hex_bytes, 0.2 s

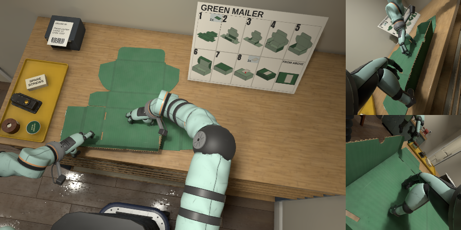R -111 935 316, 2 100 0, -99 2 14, 60, tips 13 3 104, 18 76 105, 4 75 105. L -293 886 219, 11 99 13, -62 17 -77, 35, tips 13 -7 94, 13 -73 98, 5 -37 63. Base. Camera 950, 0 94 35, 100 0 0

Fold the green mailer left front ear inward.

7FC80680680C7F98003808008008008008008008008008007F5822962803808820A6B80080080080782F7EC800800800800800800
